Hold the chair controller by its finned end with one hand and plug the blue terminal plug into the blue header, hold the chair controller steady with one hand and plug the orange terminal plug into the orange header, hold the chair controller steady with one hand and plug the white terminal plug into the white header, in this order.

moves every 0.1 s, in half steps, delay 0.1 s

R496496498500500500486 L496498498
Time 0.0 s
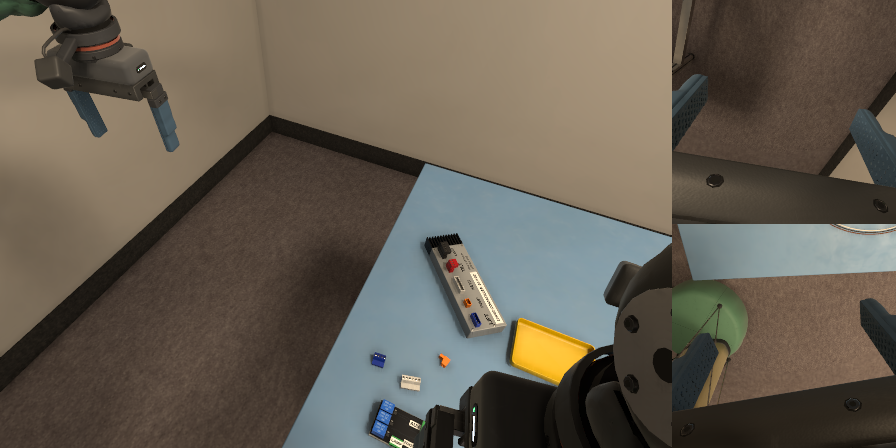C548 R531574258500600500597500475110e513520132 L428581364500600500403500526110e303545359

R501504512
R506516532
R514530558503496499500
R520542581506492501500
R525552597508490502500e575540591 L498496499
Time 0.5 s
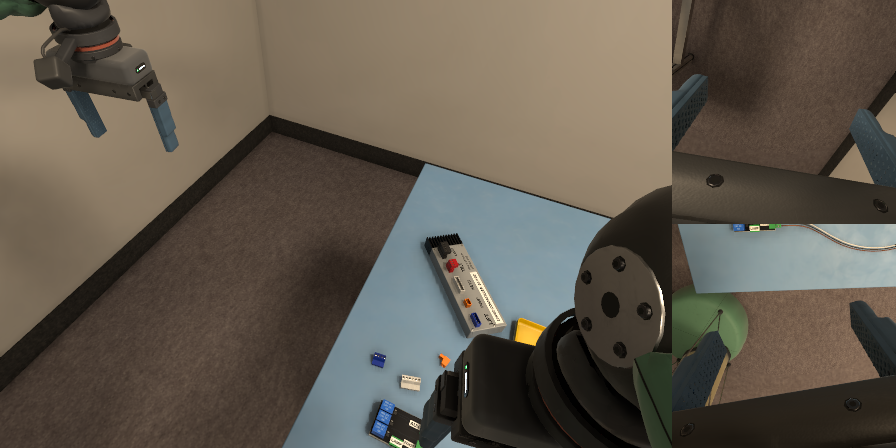C548 R533579267500600501597500476096e518522138 L428581364500600500403500526110e303545359

R528560610509488500500e578546604
R524558608509486500500e572550603
R521550597509488500500e563552594
R523544589509490500500
R520540581509490500500e550558579
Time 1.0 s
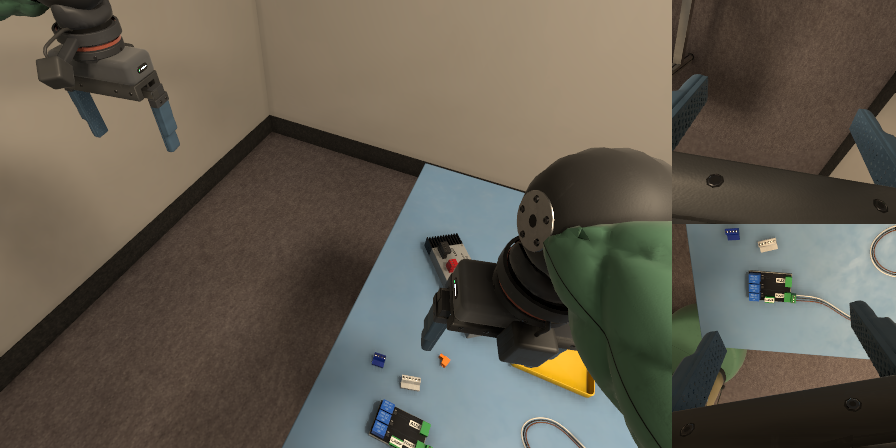C548 R540594294498600507599503487096e535532161 L428581364500600500403500526110e303545359

R517540578509490500500
R518538576510490498500e519502579 L499498497
R519538579510490498500e494446589
R519540583510490498500e477416605
R519542588509490500500e470414619
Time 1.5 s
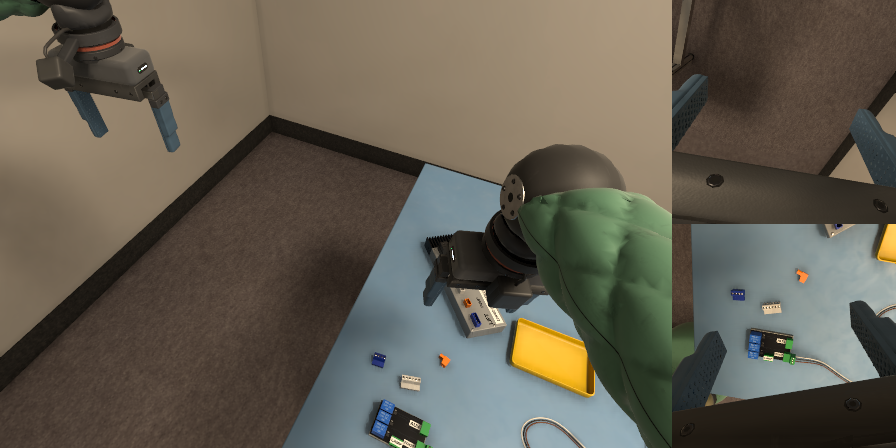C548 R546606315497599513600504496096e541535180 L428581364500600500403500526110e303545359

R523546594510488498500e475436631
R526550600510488498500e495482627
R528556605512488499500e510520623
R527556603512488499500e514540616
R525556606513486497500e510546619 L497496496
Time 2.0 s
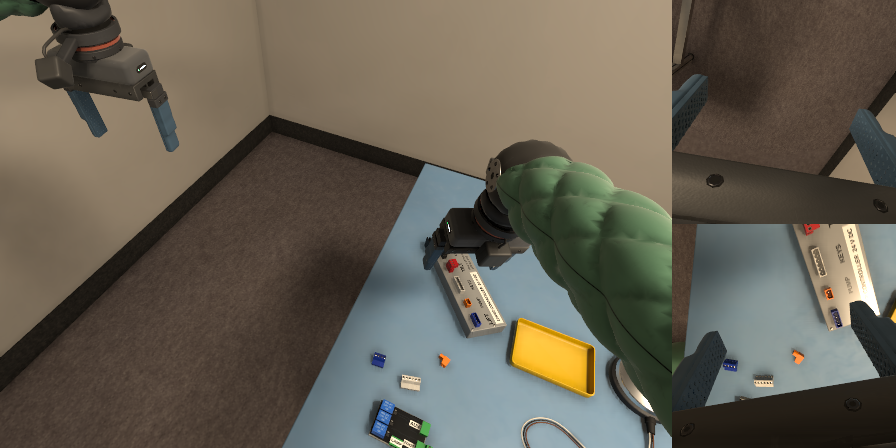C548 R553620341495598520600504506096e537523207 L428581364500600500403500526110e303544359

R524556608513486497500e507550622
R523554603511488496500
R520552595511490496500
R516546580510490498500
R512538562508492497500
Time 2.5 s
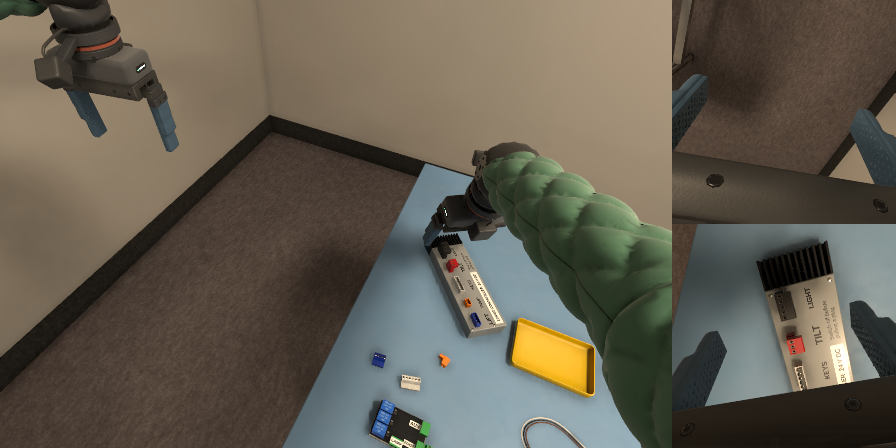C548 R560637369494596528598501518096e538536236 L428581364500600500403500526110e303544359

R507530544
R501518525
R499510511
hold
R497496501
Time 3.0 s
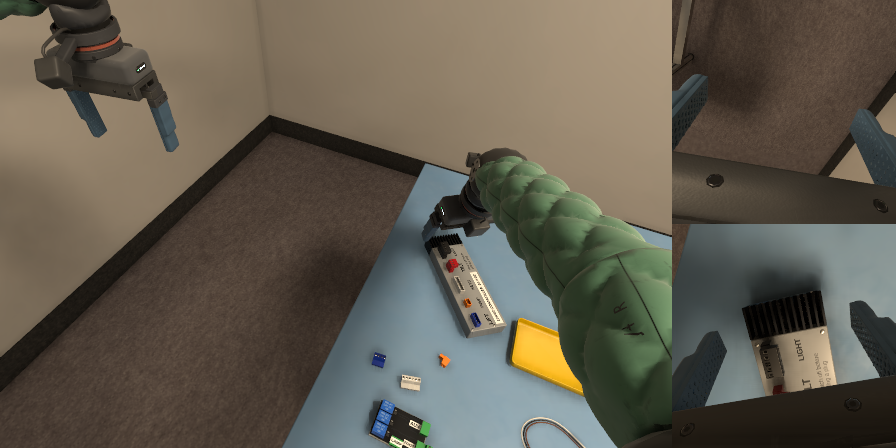C548 R561643375494595529598500520096e538540243 L428581364500600500403500526110e303544359

hold
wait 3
R497492496
R496490496
hold
R497494496
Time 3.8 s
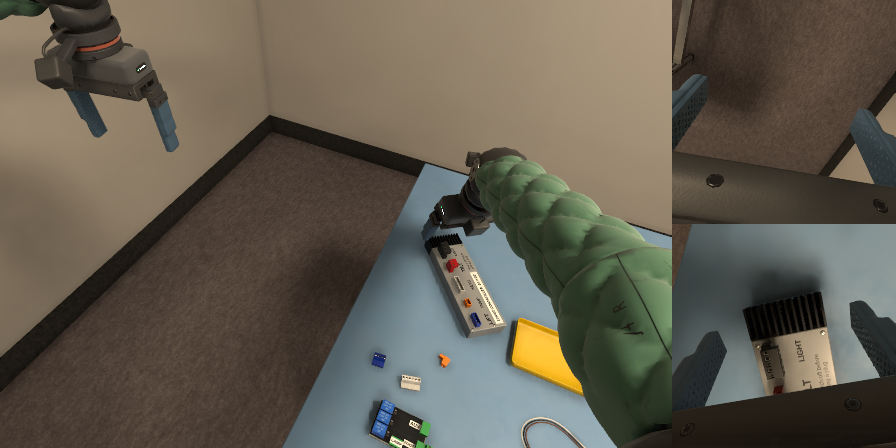C548 R561642375494595530598500520096e538540243 L428581364500600500403500526110e303544359

hold
hold
R496514503502500501500
R495532506
R496544507e497534541
R496540507e497532543
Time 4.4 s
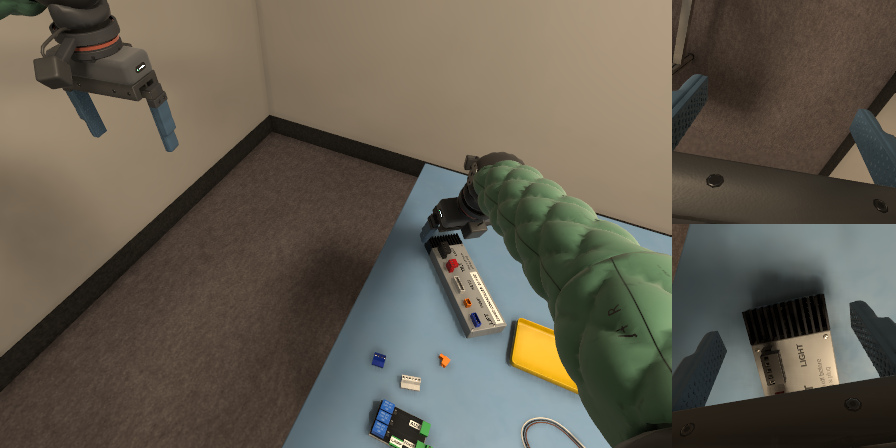C548 R561646376494595530598500520096e538542244 L428581364500600500403500526110e303544359

R497532505e497530537
R496522503e498528530
R496512498e498524526
R496504498e497520523
Re497518523
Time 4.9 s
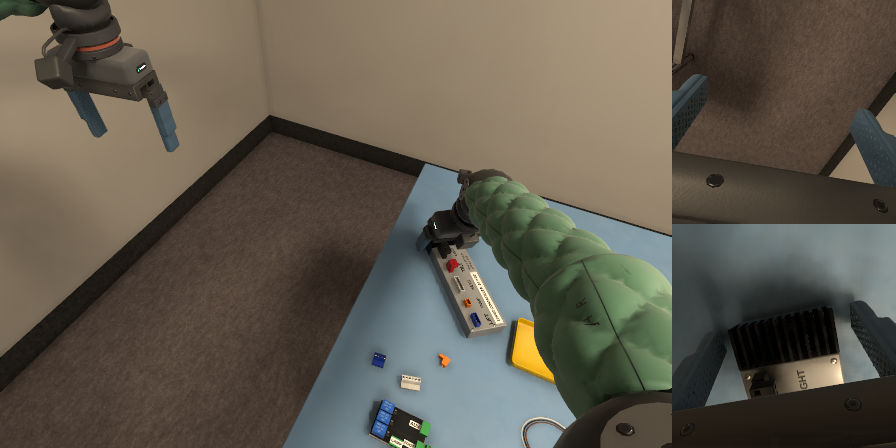C548 R561654378494595530598500520096e538546248 L428581364500600500403500526110e303544359

hold
R498496499500500500460
R498496499500500500460
R497496496500500500460
R497494496500500500460
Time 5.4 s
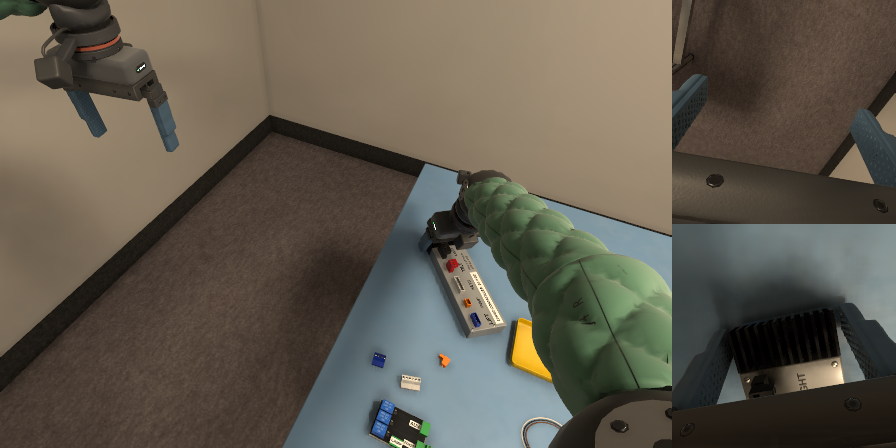C548 R561655378493595530598501520072e538546249 L428581364500600500403500526110e303544359

R499494497500500500490
R498494499500500500490
R496494498500500500490
R496494498
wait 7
R496494498
hold
hold
hold
R490488497500498500500
R482482496500496500500
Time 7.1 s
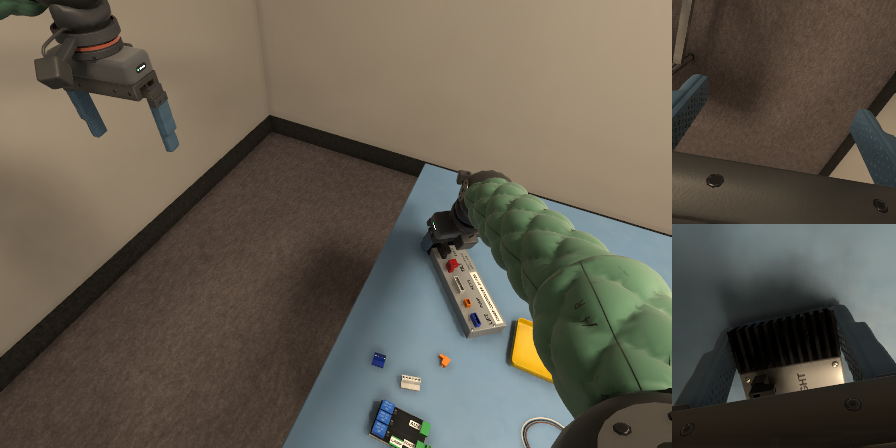C548 R560655378493595531598501520070e538546248 L428581364500600500403500526110e303544359

R470482492498490499500
R462484488496482498500
R454490484495476497500
R448492483496472500500
R443494480496468500500e501512507
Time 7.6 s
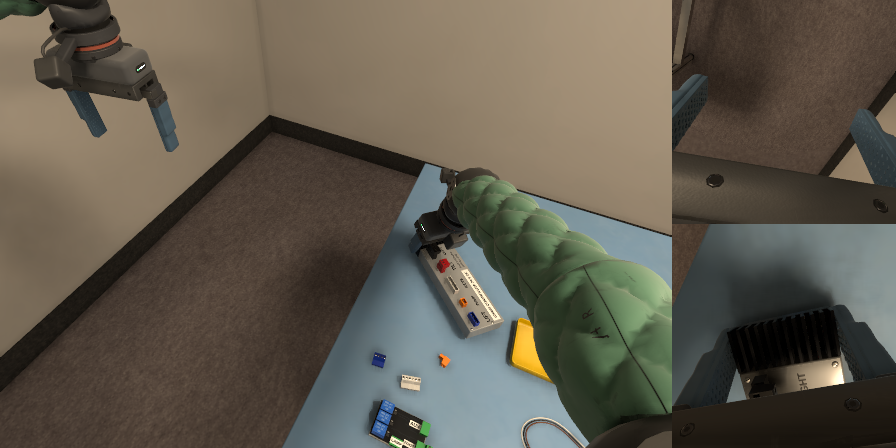C548 R552653376490595529594500534070e538545246 L428581364500600500403500526110e303544359

R442494478498464499500e502512505
R439492474498462499500e503512504
R442492473497464501500e504516504
R443492472497464501500e505516503
R445496471500466500500e505518503
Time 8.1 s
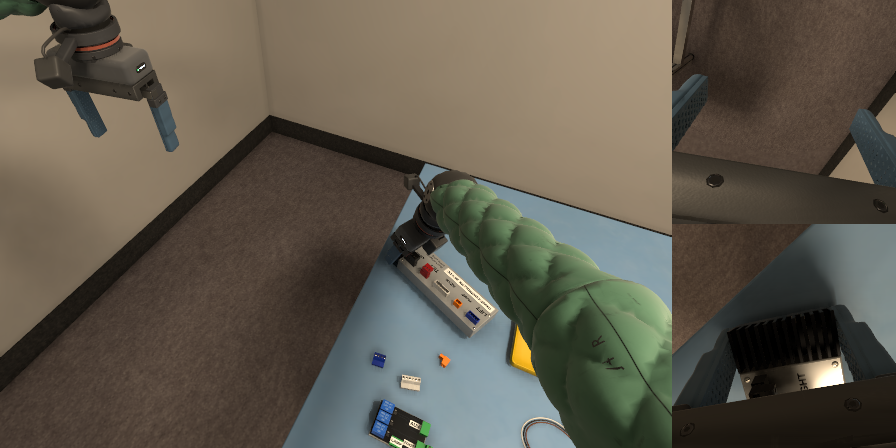C548 R536652369480595523576501565070e541546240 L428581364500600500403500526110e303544359

R449496472500468500500e504516502
R458496477500474500500e503516508
R465496480500480500500e502512510
R470500483500486500500e500510513
R480502490
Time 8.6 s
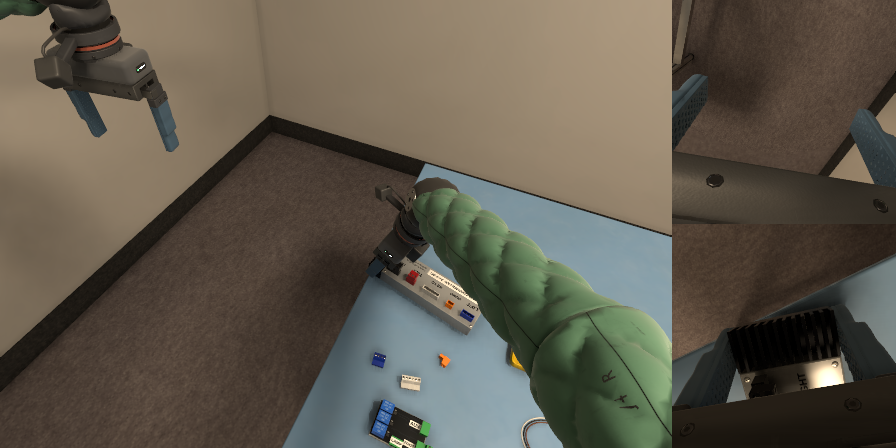C548 R526653364474595519561500579070e542548237 L428581364500600500403500526110e303544359

R491502496
R495500497
R496496498499500497500
hold
hold
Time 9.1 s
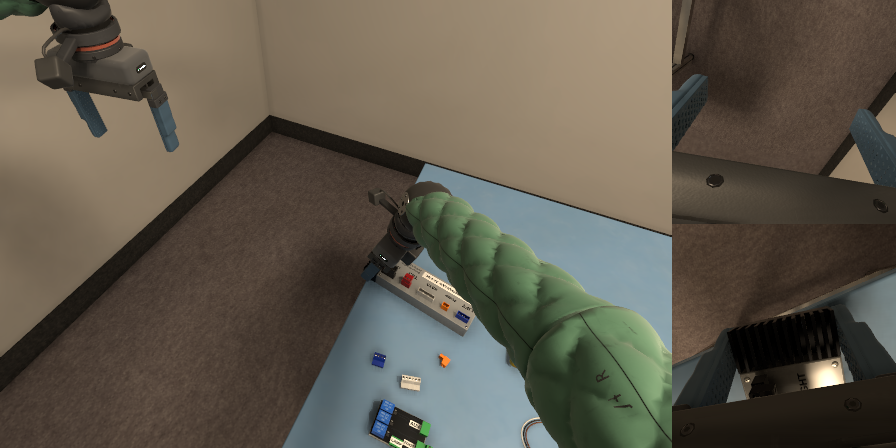C548 R524654364474595519560500580070e542548237 L428581364500600500403500526110e303544359

hold
hold
R499496497
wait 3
R498496499500500500520
hold
hold
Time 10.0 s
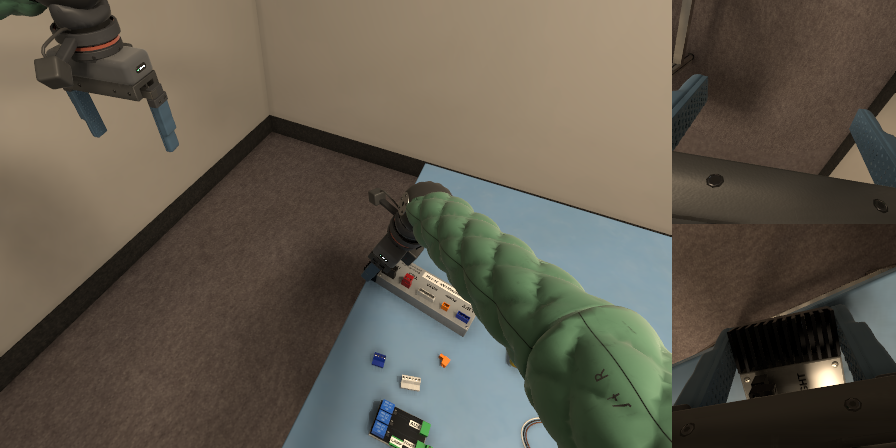C548 R524655364474595518560501580070e542548237 L428581364500600500403500526110e303544359

R497496496
hold
hold
hold
hold
R498488499
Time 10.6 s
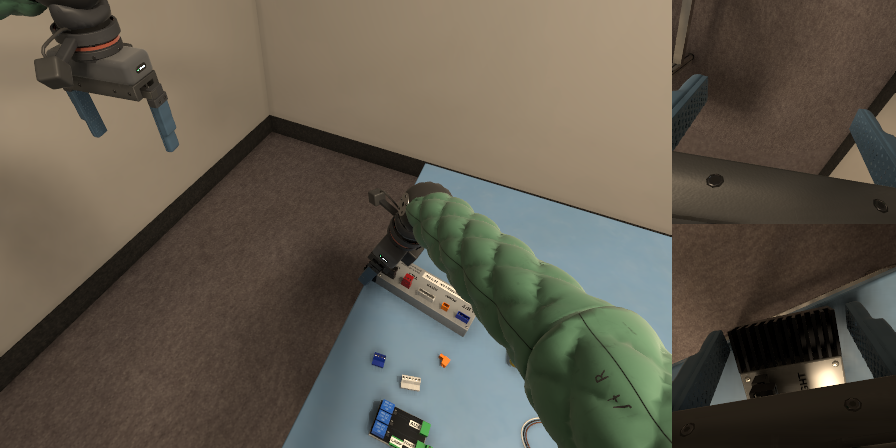C548 R524655363474595518560501580090e542548237 L428581364500600500403500526110e303544359

R498474499
R498456499
R497442496
R497446496 L507504499499498497486
R498470499 L528516498497496496500
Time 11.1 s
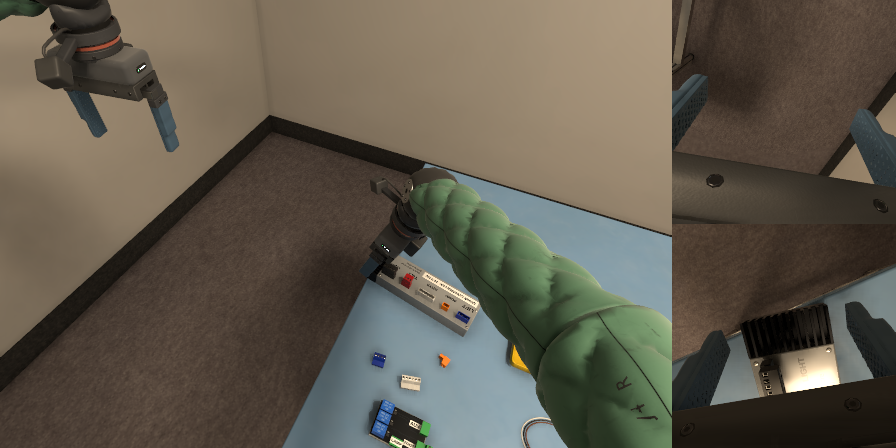C548 R524646363474595519560500580090e542546235 L428581364500600500403500525110e303544359

L551532501495488493500
L571544502490478488500
R498484495 L582552501484470483500
R497460487497502501500 L595558498479464479500
R495444473487510503460 L599560498476462477500e566572511
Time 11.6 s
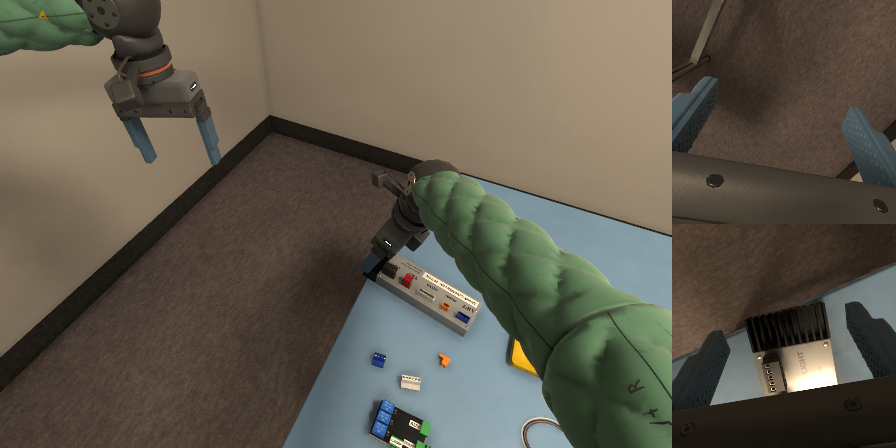C548 R524643363474595518560501580090e542545234 L445592365510599491401511507096e312552361

R495448455470524505460 L601560499473462478500e568576507
R495460442455536505460 L600560501470460479500e567580504
R497474434445544504461e468458547 L600562501470460480500
R496484431439548501500e464458558 L603562500467462481500
R496492431436548495500e463464566 L605562501464462482500
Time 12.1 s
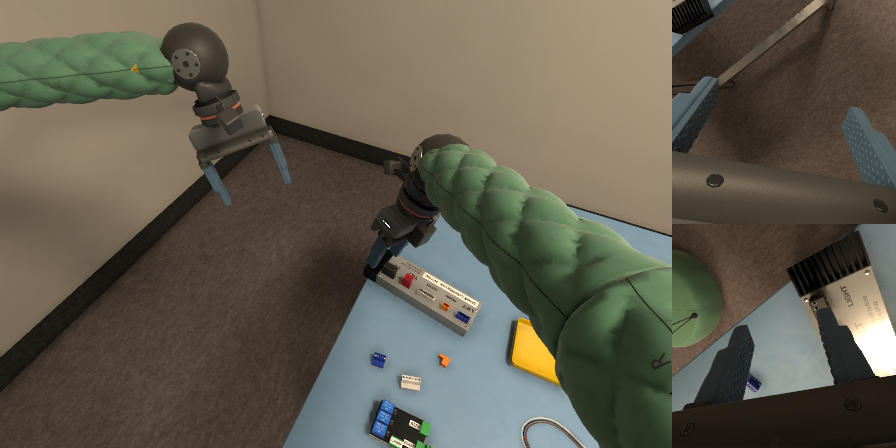C548 R524633350472596493579527555050e538535233 L472609366533591474408524468096e327570363

R498500432436546490500e468480569 L603560500463464484500
R497506429436546486500e479502565 L601562499462464486500
R497512429436546480500e482512563 L601562499460466487500
R497518429435544474500e489524564 L604562498459468488500
R494520435438538472500e481518569 L597560497459470488500
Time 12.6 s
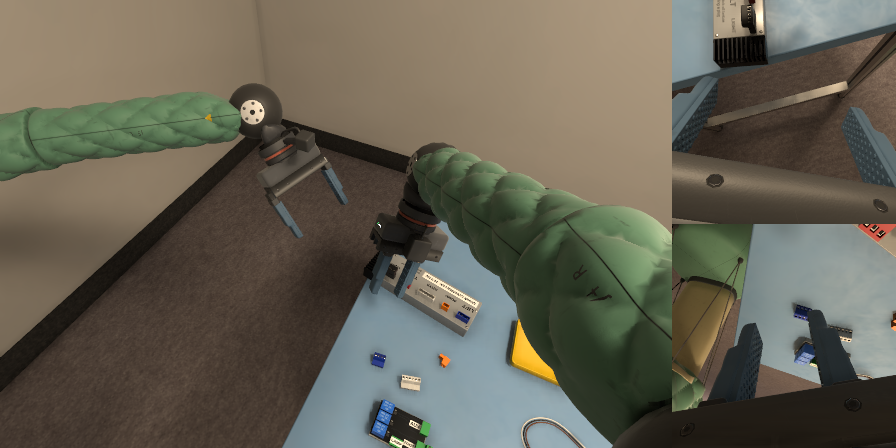C548 R524636331473582450596529495037e532530245 L502627366555572457428515432096e349596358

R496522440445530471500e479516570 L584554497464476491500
R494522450457524474500e491530554 L566546497470482492500
R495524455466518479500e499536542 L554538495479486494500
R495524464478512487500e500534536 L538532495486490497500
R495518478488504492500e498524530 L523520494
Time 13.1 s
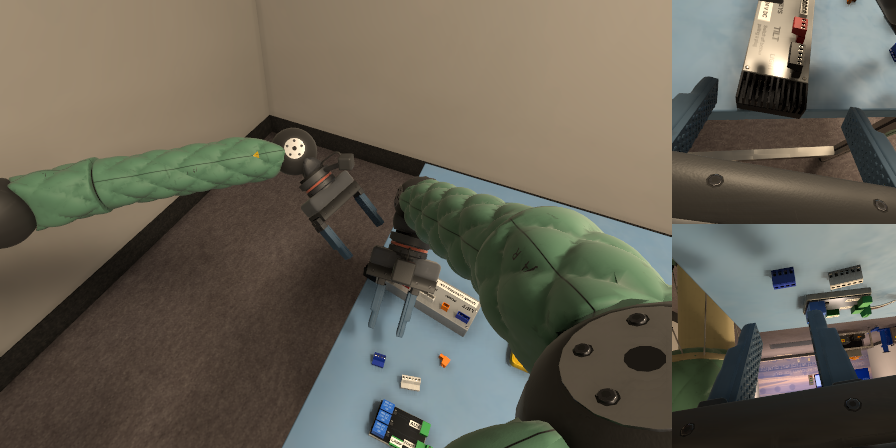C548 R524642319475566429595503470037e530532252 L519639366565558451439501420096e361609351

R495512487e499522524 L509508496
L502500496
hold
hold
hold
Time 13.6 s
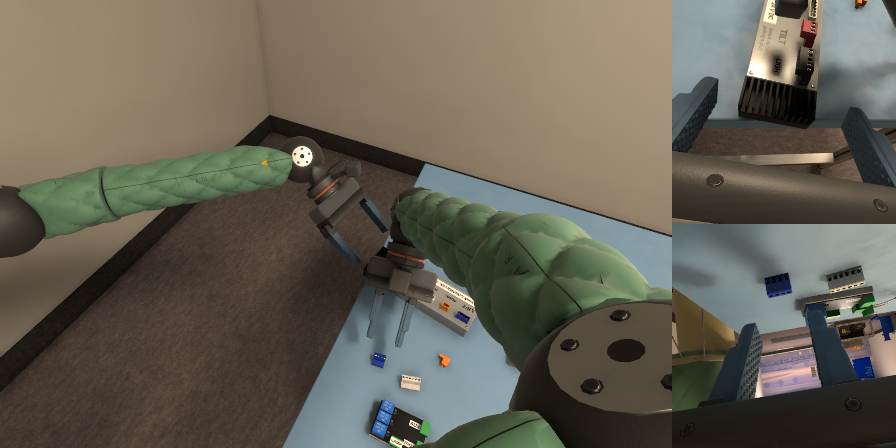C548 R523645317476564427595500469037e530534253 L521642365565557451440500420096e365611349

hold
hold
R496496498 L495492497
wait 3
R497510492 L504512493
R495524484500502500500 L512530488
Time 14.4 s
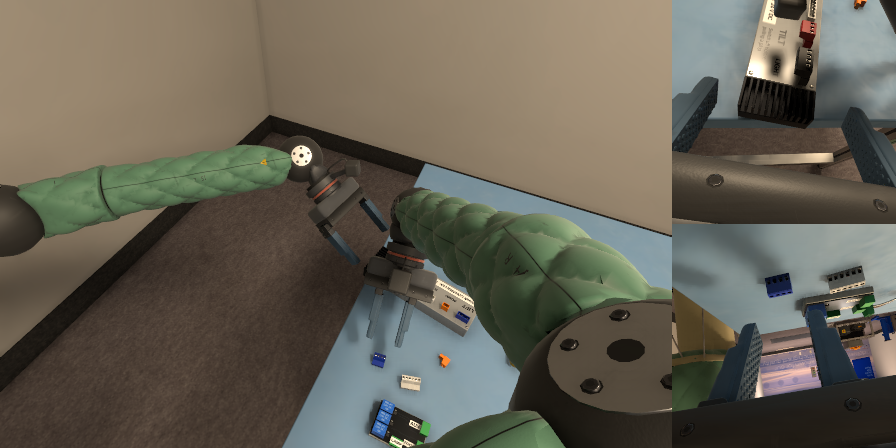C548 R523645317476564427595500469037e530534253 L521641365566557451440500420096e365611349

R494532481 L517540484
R495528484 L516536486
R493522487 L511530487501500498500
R494514490 L506522492
R496506494 L503512495
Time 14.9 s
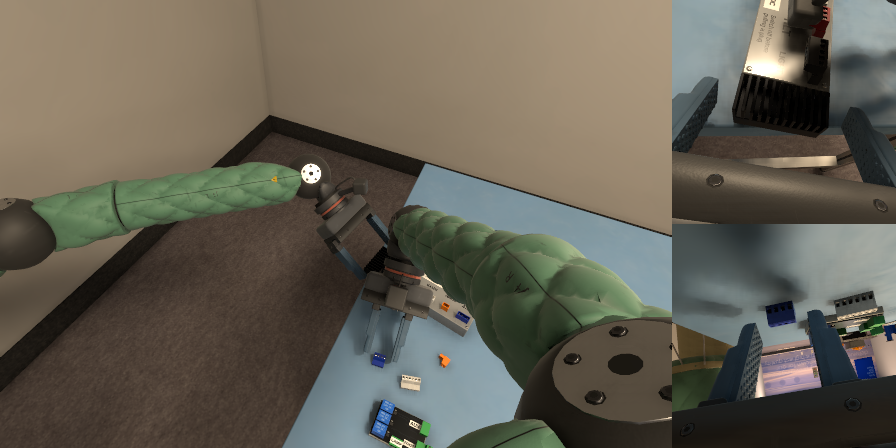C548 R522652314475564427595501468037e532537253 L525651362566557451440500420096e369616346

R498502495 L501504494
hold
R497498496
R496496498500500500464 L498496499500500500460
L498496499500500500460
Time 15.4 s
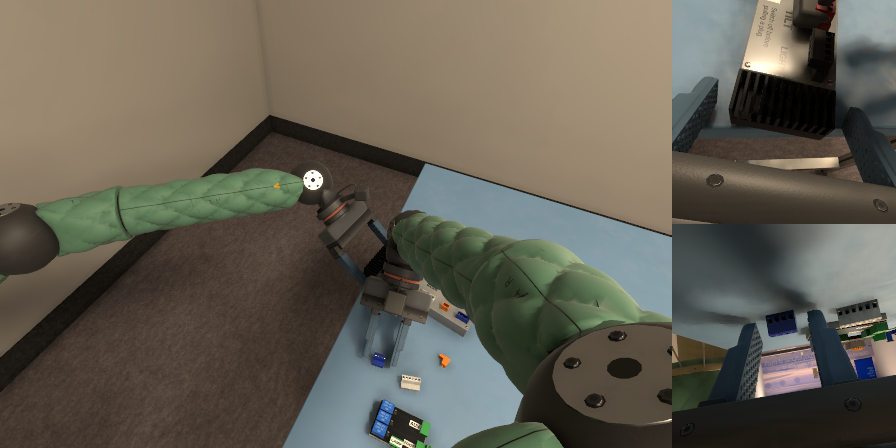C548 R522654313475564427595501468037e532537253 L526653362566557451440500420096e370617345

R498496499 L496496498500500500460
L496494498500500500460
L496494498500500500490
L496494498500500500490
L496496498500500500490
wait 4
R506476501501498503500
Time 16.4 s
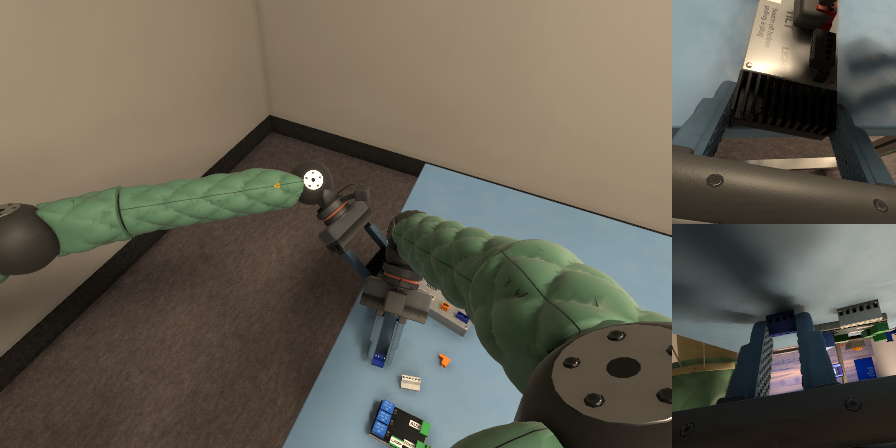C548 R522654313475564427595501468020e532538253 L526653362566557451440500420070e370617345

R513456504504492509500
R522452509511480523500
R526464511517468538500
R532472516523460549500
R535476515526454555500e518538495
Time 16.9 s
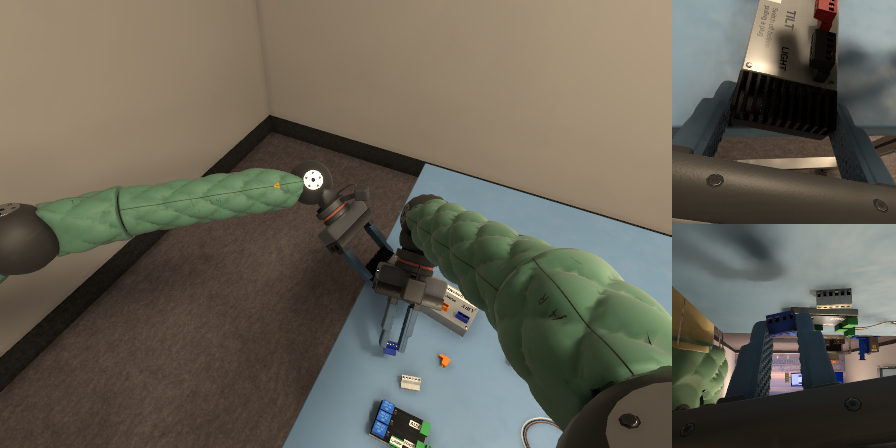C548 R527646316474566429596522486020e535538248 L526653362566557451440500420070e370617345

R535478515528452556500e504518511
R530478515529450554500e499512515
R532480516530450553500e496510522
R533484514530450553500e503522517
R533484514530450553500e498518521
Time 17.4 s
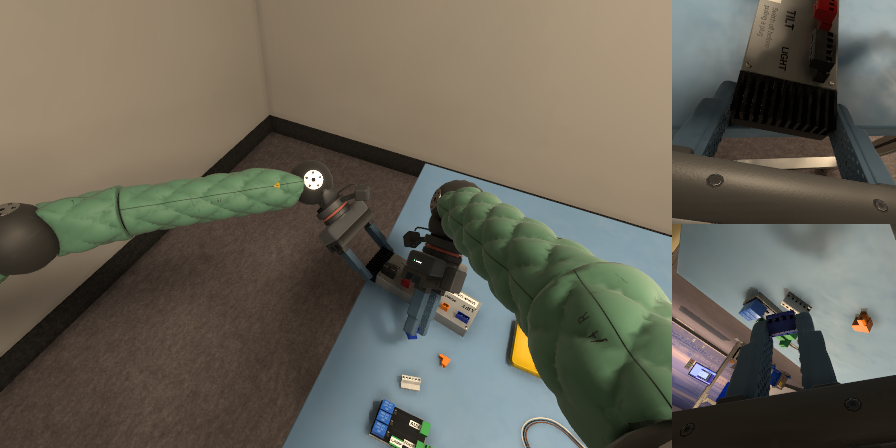C548 R537641320470569434570563534020e538541245 L526653362566557451440500420070e370617345

R533484514531448554500e501522521
R531484513531448549500e496512527
R531486513531448549500e497518528
R530488515532448547500e498522526
R533490514533446550500e496522525
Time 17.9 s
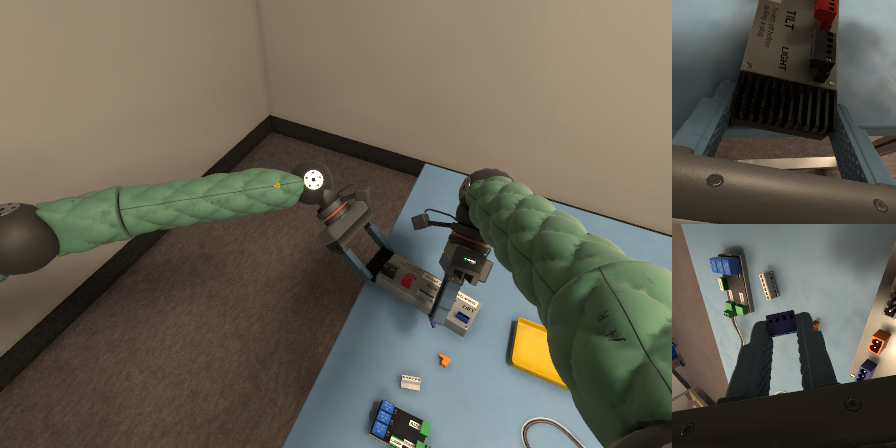C548 R546638325467572439505566575020e538544245 L526653362566557451440500420070e370617345

R533488514536446549500e501526525
R531488513535446546500e497520530
R531490513535446546500e497524528
R529492514534446544500e503536526
R528496512532452538500e507544521
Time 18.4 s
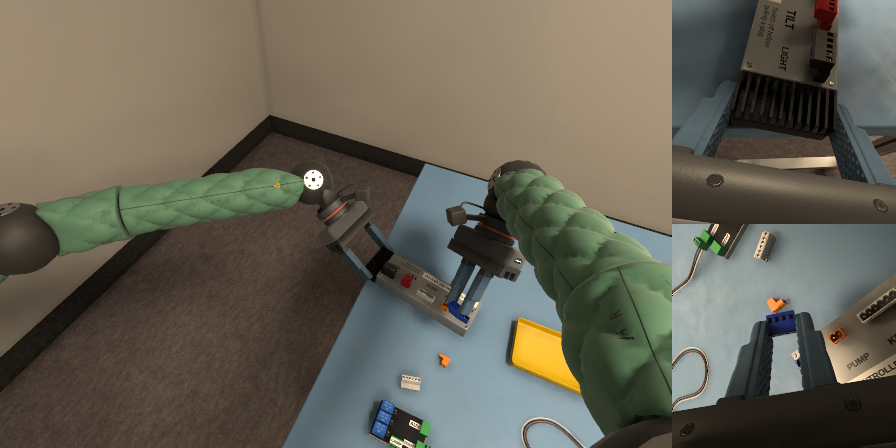C548 R555637329463575445449534579020e539545246 L526653362565557451440500420070e370617345

R525500508530456535500
R519502507524464528500
R515508505517472520500
R509512504510484512500
R504514502504494504500
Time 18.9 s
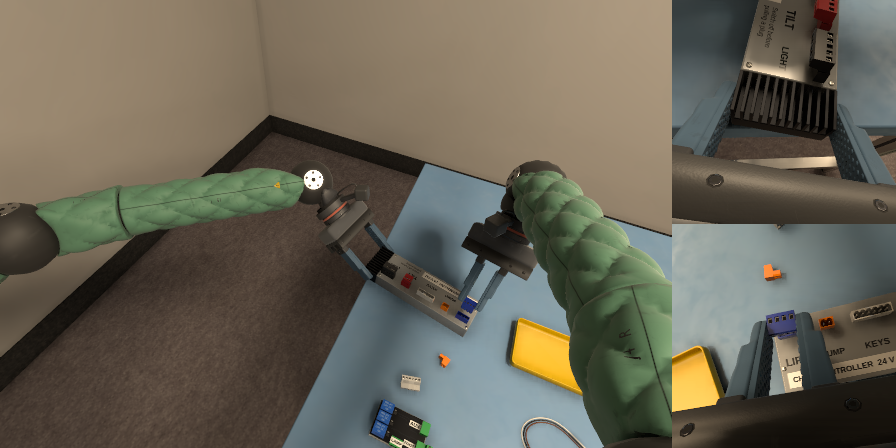C548 R561639332461576448420501561020e541553246 L526653362565557451440500420070e370617345

R500508500
hold
R497496496
hold
hold
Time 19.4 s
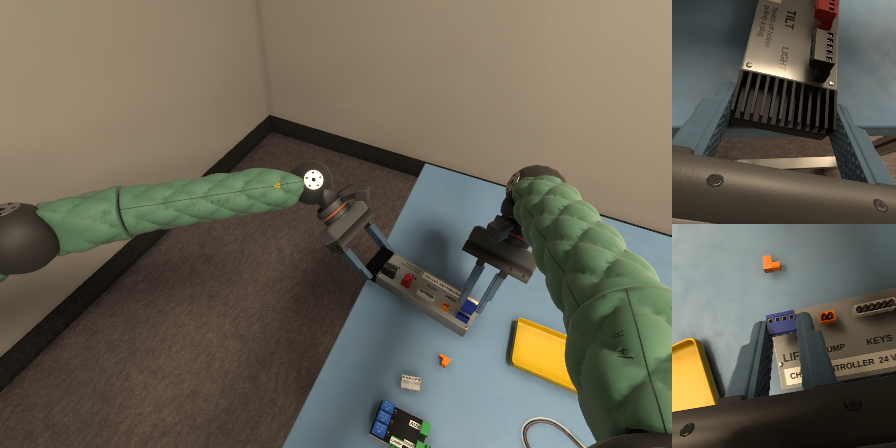C548 R561641332461577449420500560020e541554246 L526653362565557451440500420070e370617345

hold
R496500498
R496506498
R496508498500498500500
R496506498
R496502498
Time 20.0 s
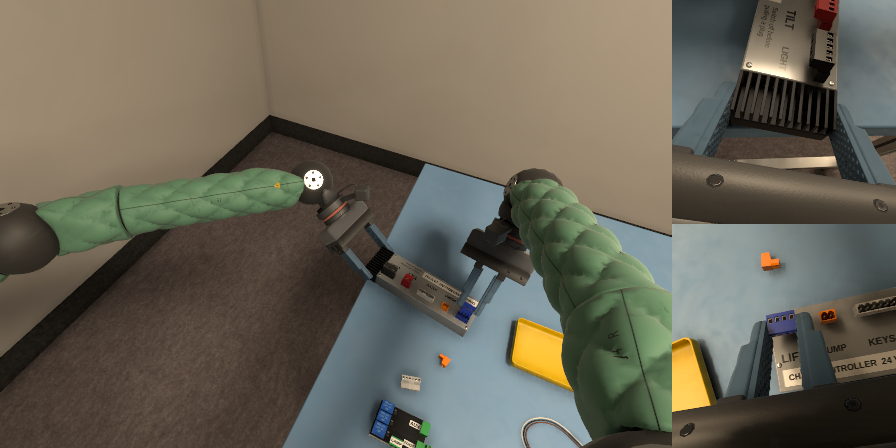C548 R561643332462576448420500559020e541555247 L526653362565558451440500420070e370617345

R496500498
hold
R498498499
R498500499
R496502498
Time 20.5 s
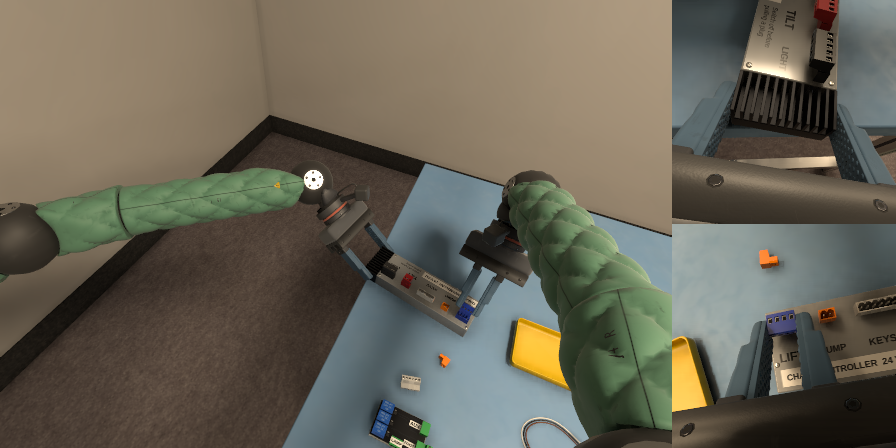C548 R561644332462576448420500560020e541556247 L526653362565558451440500420070e370617345

R496504496
R496504496
hold
hold
R496504496
R496508494
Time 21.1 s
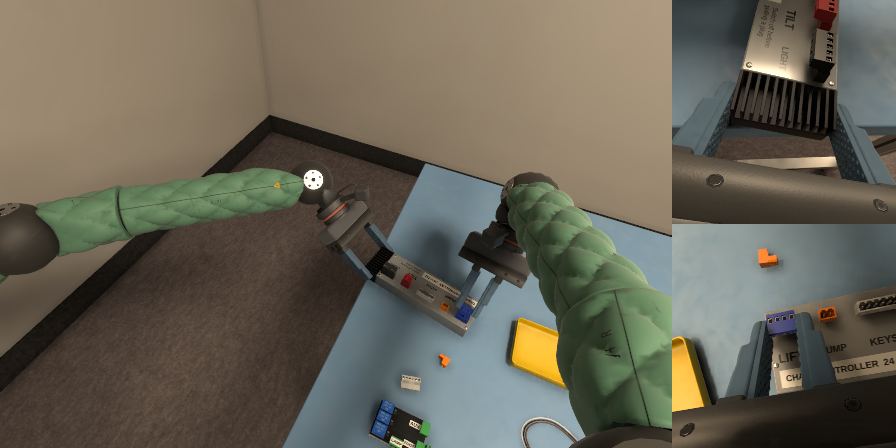C548 R561645332462576448420500559020e541556247 L526653362566557451440500420070e370617345

R496510494
R495512493
hold
R496508494501500498500
R499500497
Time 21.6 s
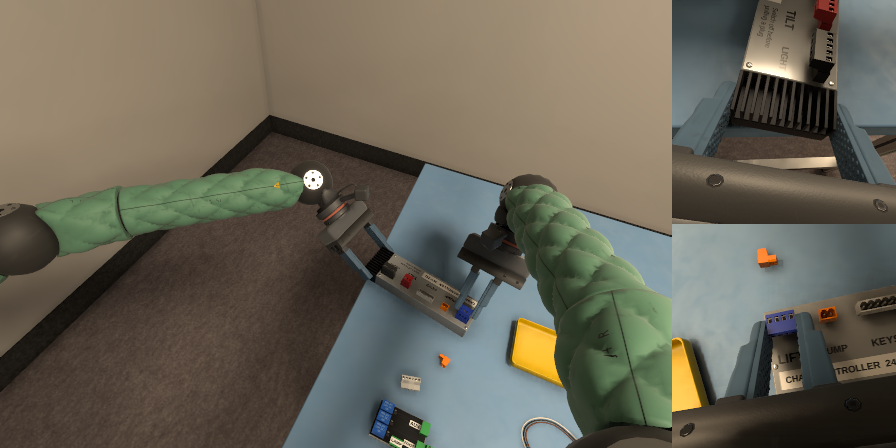C548 R560645332461576448420500559020e541556248 L526653362566557451440500420070e370617345

R500494500501500498510
R500494500501500498507
hold
hold
R497492496
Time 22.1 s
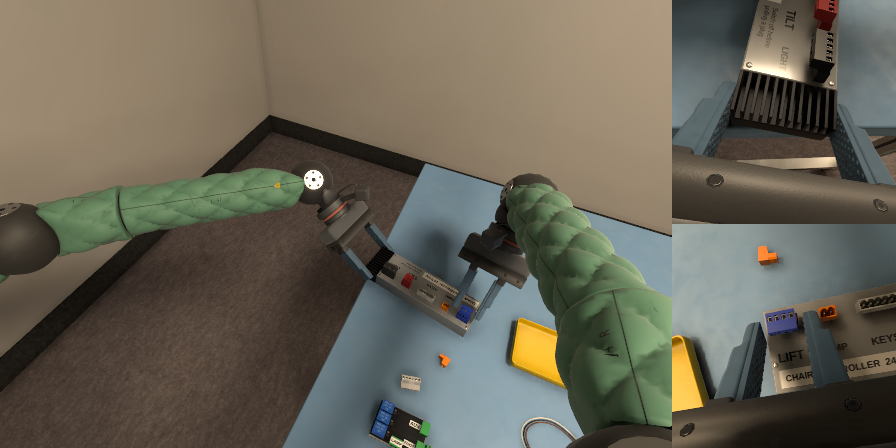C548 R561645332462576448420500559030e541556247 L526653362566557451440500420070e370617345

R493480492
R488470488
R487468485
R490476488
R493486492
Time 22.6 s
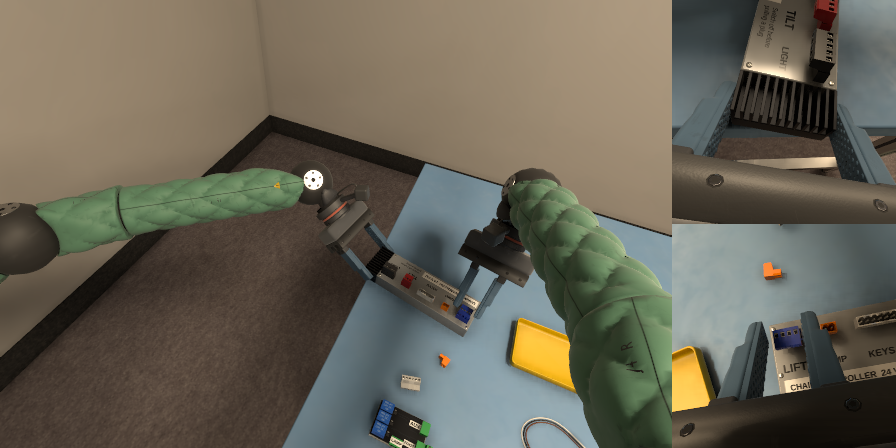C548 R559641330462577448420500559027e542554244 L526653362566557451440500420070e370617345

hold
hold
R498496499500500500473
hold
hold
hold
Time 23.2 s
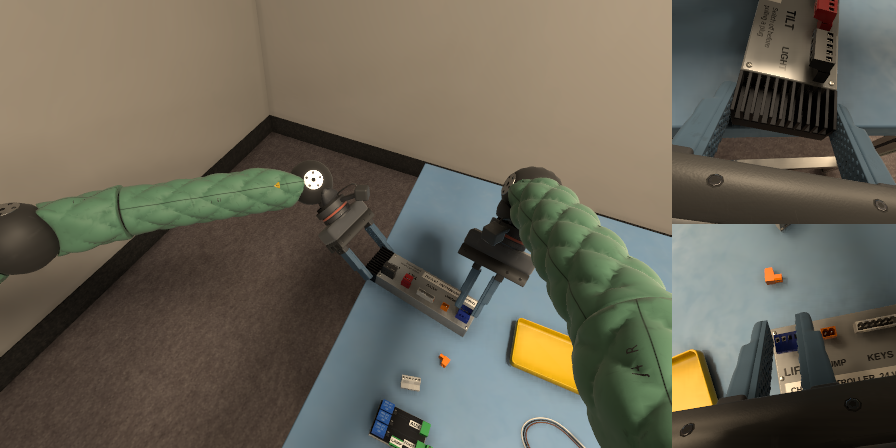C548 R559640330462576448420500559008e542553243 L526653362565557451440500420070e370617345

hold
R497498496
R497504496
R497506496
R497504496
R496508496
